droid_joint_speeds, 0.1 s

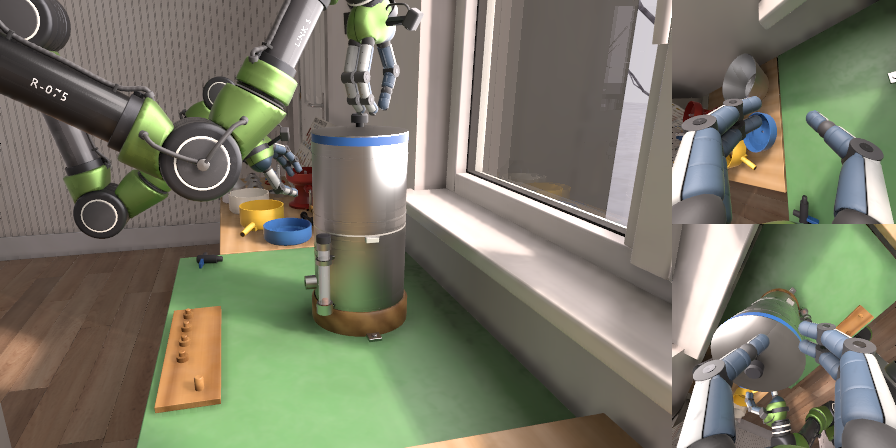R joints -9 52 99 23 -110 162, 662 -90 407, 7 3 -100, -74 -67 -7, 32, tips 0 -25 145, 12 24 146, -12 24 147. L joints 0 7 130 14 -111 66, 565 249 219, 66 38 -65, -12 -80 -59, 49, tips 0 33 145, 12 -33 146, -12 -32 146. Torso joints 527. Base. Camera 450 -850 452, 18 94 -29, 98 -19 -1

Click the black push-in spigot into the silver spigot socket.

[0.38, -0.19, 0.21, 0.25, 0.12, -0.13, 0.74, 0.000, 0.000, 0.000, 0.000, 0.000, 0.000, 0.000, 0.000, 0.000, 0.08, -0.45, 0.23, -0.38, 0.12, -1.33, 0.61, 0.000, 0.000, 0.000, 0.000, 0.000, 0.000, 0.000, 0.000, 0.000, 0.000, 0.000, 0.000, 0.00]
